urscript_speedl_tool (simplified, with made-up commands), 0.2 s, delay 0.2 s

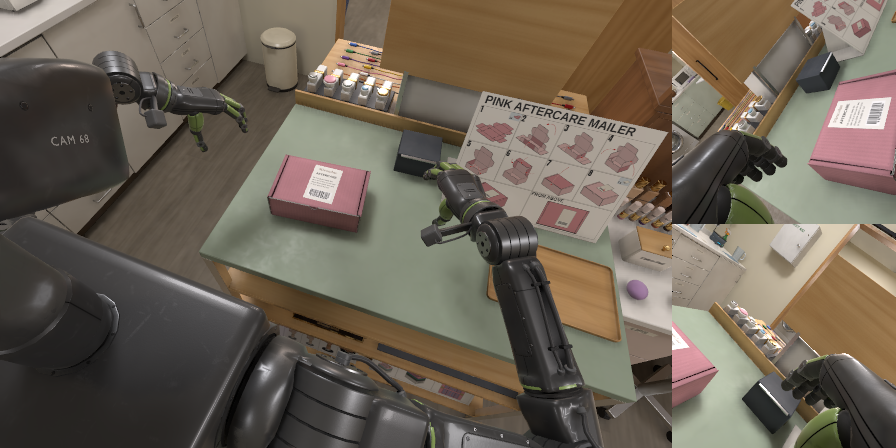R 232 526 417, -5 90 43, -12 -44 89, 83, tips 15 -2 124, 21 96 125, 4 96 125, -12 96 121, -27 96 106. L -225 516 568, 15 98 9, -83 18 -53, 83, tips 15 3 124, 22 -95 125, 4 -96 125, -13 -96 121, -28 -97 106. Base. Camera 1580, 5 83 55, 100 -5 0

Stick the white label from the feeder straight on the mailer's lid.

halt
